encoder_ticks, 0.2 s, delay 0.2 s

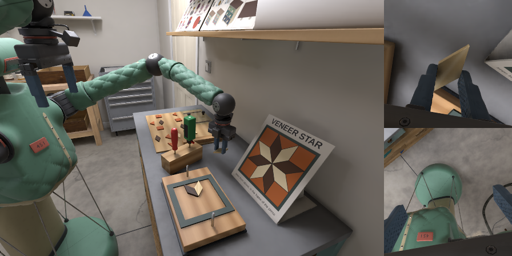R joints 137 55 -86 126 -43 106 -101, 429 -205 410, 0 0 -100, 0 -100 0, 110. L joints 113 20 -115 79 114 -78 98, 893 20 99, 0 0 -100, 72 -70 0, 28. Torso joints 524. Camera 783 -668 553, -2 89 -45, 100 2 0
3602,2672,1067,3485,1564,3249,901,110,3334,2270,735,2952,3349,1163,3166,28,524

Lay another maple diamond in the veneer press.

3601,2671,1067,3484,1563,3249,901,110,3334,2215,763,2997,3347,1171,3161,1,524
